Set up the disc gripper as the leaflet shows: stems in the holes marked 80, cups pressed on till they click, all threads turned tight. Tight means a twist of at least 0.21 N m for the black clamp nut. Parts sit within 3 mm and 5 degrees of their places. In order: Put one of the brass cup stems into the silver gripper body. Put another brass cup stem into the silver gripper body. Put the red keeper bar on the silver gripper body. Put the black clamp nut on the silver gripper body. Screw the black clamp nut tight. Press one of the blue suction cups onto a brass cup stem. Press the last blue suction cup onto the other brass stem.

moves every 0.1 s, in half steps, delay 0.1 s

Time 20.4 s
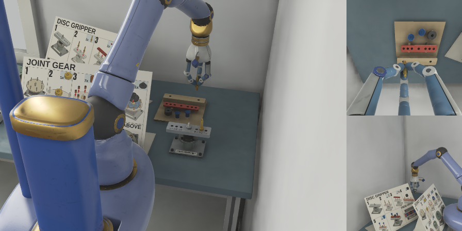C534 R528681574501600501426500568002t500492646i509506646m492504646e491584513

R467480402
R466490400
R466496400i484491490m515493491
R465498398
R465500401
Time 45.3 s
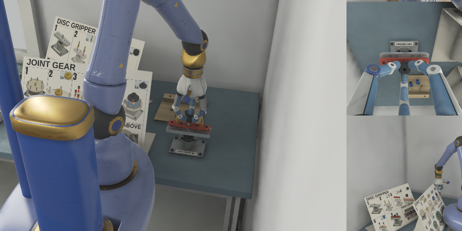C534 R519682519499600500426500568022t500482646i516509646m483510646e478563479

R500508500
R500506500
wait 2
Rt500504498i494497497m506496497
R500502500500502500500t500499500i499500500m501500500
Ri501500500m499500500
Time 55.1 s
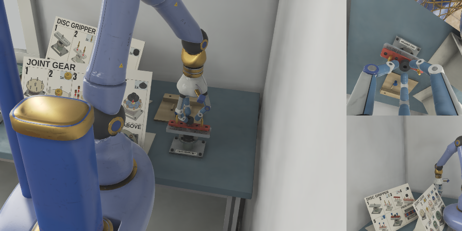C534 R519681519500600500402500518028t500478646i519511646m481511647e478562478

R501502502500400500500
R501504502500424500500
R500506500500452500500
R500506500500476500500
hold
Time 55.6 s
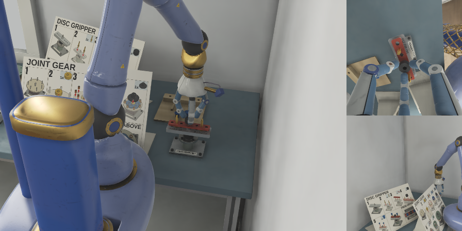C534 R519682520500600500414500450028t500478646i519511646m481511647e480563478

hold
hold
R499500498500502500500t500505500i496498500
R499500498500504500500
Rt500505500i496498500
R500500500500504500500t500499500i496497500
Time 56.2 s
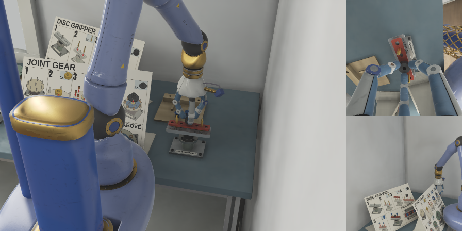C534 R519682519500600500413500450024t500481647i516509647m480511647e480563478

R498500501500506500500t500503498i496498498m505497498
R498500501500510500500t500507497i493496496m509495496
R500500500500522500500t500506498i494497497m506496498
R500500500500536500500i493497497m505497498
R500502500500564500500i493497497
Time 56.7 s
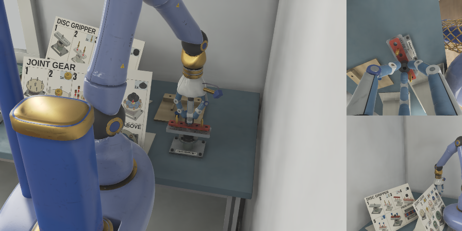C534 R519682520500600500407500462020t500483646i515508646m483510646e480563478

R500502500500592500500
R499502498500604500500t500504498
R500502500500606500500m502497499
R500502500498604501500m502497499
R501502502498606501500i495500498
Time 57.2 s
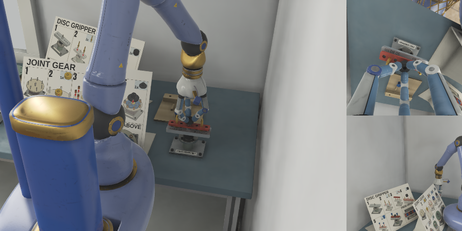C534 R519682519500600500412500547016t500485645i514506645m484510645e478562478

R501504502500606500500t500501500m502496499
R502504499500606500500t500501500i495499498m504497499
R502502499498606501500
R501504502498606501500
R501504502500606500500m503497498
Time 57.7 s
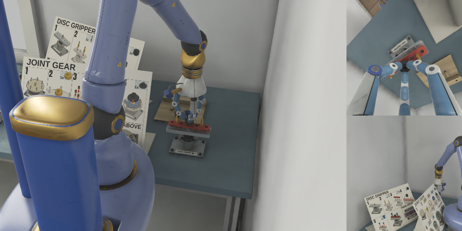C534 R519682519500600500492500600016t500486645i515506645m485510645e477563480

R502504499500606500500
R502504499498606501500
R502504499498606501500
R502504499499606498500
R502504499499606498500
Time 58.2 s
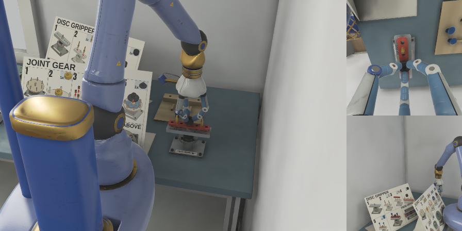C534 R519682520500600500580500561015t500486645i515505645m486509644e475563481

R502504499500606500500
R502504499498606501500
R502504499498606501500
R502504499500606500500
R502504499500606500500
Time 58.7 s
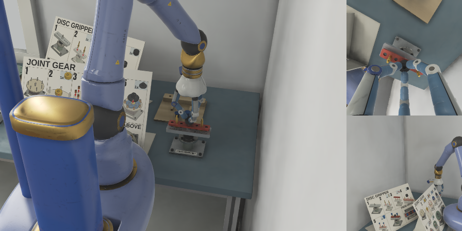C534 R519682520500600500594501465015t500486645i515505645m486509644e474563483

R502504499498606501500
R502502499497606499500
R501502497499606498500
R501504497500606500500
R502504499500606500500t500503498i493499497m505497498e486504521
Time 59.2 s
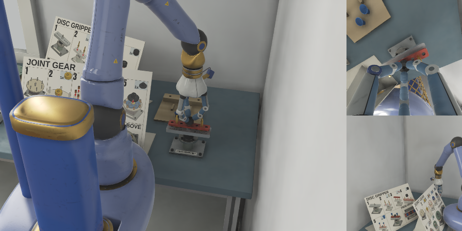C534 R519682520500600501521501402015t500485645i514505645m485508644e472563486

R502504499498606501500t500504498i492498497m506497498
R500504500498600501500t500505498i491498496m507496497
R500504500499576498500
R500504500499550498500
R500504500500524500500i491497496
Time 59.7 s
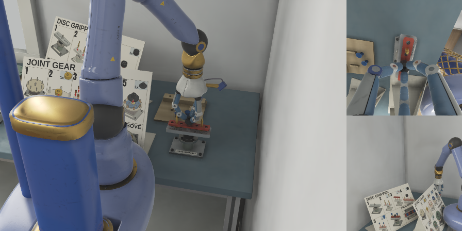C534 R519682520500600501441501419014t500487644i514506645m485508645e468564490

hold
hold
R501500502497486499500t500502499i492498496m506497497
R501496502500466500500t500497501i497501499m502499500
R500496500500434500500t500492502i504504501m498502501
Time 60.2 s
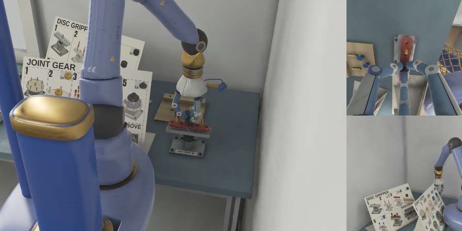C534 R519682520500600500442500418014t500488644i513507645m485508645e468564490

R500498500500408500500t500491503i506504502m496503502
R498500501500396500500i506504502
R498500501500394500500
R500498500500394500500t500499500
R500500500500394500500
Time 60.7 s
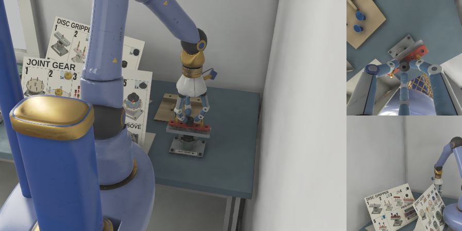C534 R519682520500600500528500404027t500479647i519511647m481511647e470563487

R499500498501396502500
R499500498501396502500
R500500500502394499500
R500500500502394499500
R499500498500394500500
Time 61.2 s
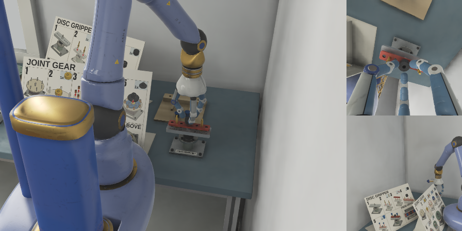C534 R519682520500600500596500472028t500478647i519511647m481511647e473563484

R499500498500394500500
R500500500500394500500
R500498500501394502500
R500498500500394500500
R502500499500394500500
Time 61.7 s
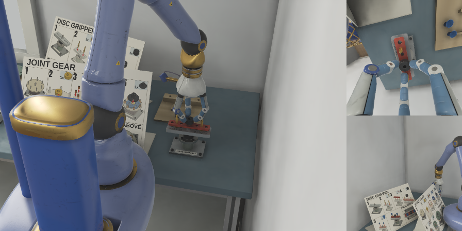C534 R519682520500600501575500566028t500478647i519511647m481511647e475562481

R502500499500394500500
R502500499500396500500
R500500500500396500500
R500500500500394500500
R500500500500394500500
